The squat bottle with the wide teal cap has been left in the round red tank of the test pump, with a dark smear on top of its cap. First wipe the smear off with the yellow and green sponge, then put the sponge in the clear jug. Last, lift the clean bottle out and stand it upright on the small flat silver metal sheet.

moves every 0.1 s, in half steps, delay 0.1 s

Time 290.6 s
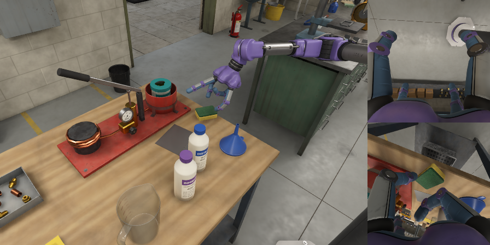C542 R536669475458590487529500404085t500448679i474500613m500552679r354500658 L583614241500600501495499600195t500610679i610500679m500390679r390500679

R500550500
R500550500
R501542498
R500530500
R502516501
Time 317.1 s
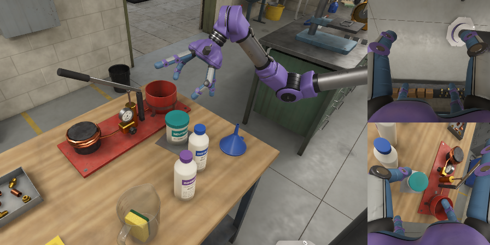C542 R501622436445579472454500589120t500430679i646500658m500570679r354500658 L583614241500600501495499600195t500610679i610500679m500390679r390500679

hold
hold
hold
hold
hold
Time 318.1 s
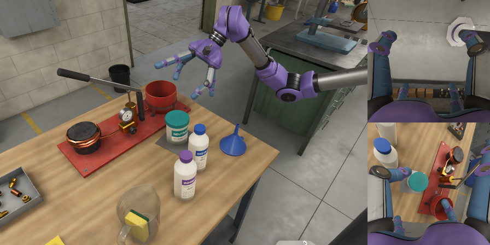C542 R501622436445579472454500589120t500430679i646500658m500570679r354500658 L583614241500600501495499600195t500610679i610500679m500390679r390500679

hold
hold
hold
hold
hold
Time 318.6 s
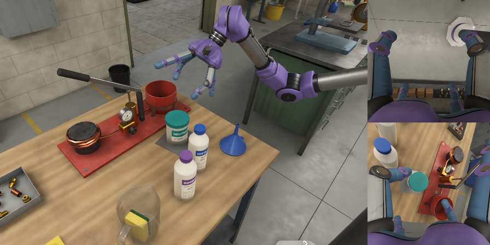C542 R501622436445579472454500589120t500430679i646500658m500570679r354500658 L583614241500600501495499600195t500610679i610500679m500390679r390500679

done
